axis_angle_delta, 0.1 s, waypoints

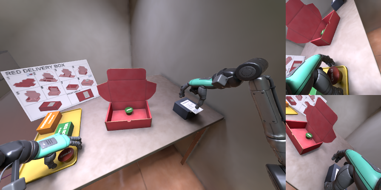R 468 -299 1022, 8 3 -100, 94 34 9, 70, tips 15 4 124, 24 89 125, 6 89 125, -10 41 66, -21 39 60. L 395 249 847, 10 10 -99, -70 71 1, 76, tips 15 -1 125, 24 -92 126, 7 -92 126, -10 -40 66, -21 -39 60. Base. Head -10 26. Camera 160 -16 1287, 81 -16 -57, -18 -98 3

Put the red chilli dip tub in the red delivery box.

right position: 0.0 0.0 0.0; rotation: 0.84 0.37 0.39 0.2; gripper: 6.9; thumb: 0.0 0.0 0.0; index: 0.0 0.0 0.0; ring: 0.0 0.0 0.0; little: 0.0 0.0 0.0
left position: 0.0 0.0 0.1; rotation: -0.55 0.20 -0.81 0.6; gripper: 6.7; thumb: 0.0 -0.5 0.0; index: 0.0 0.5 0.0; middle: 0.0 0.3 0.0; ring: 0.0 0.0 0.0; little: 0.0 0.0 0.0
base: 0.0 0.0 0.0
head: 0.2 0.1
